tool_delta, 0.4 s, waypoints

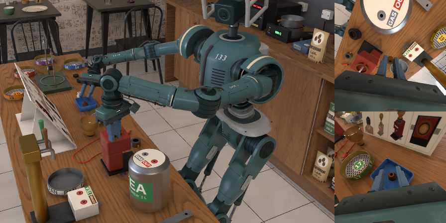R -406 876 1731, -24 57 -79, -96 0 29, 32. L -169 700 1083, -1 100 0, -64 0 -77, 17. Base. Camera 934, 1 49 87, 100 -1 0

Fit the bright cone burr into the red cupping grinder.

R502564453477500516503 L500500500500500500483 B500500500
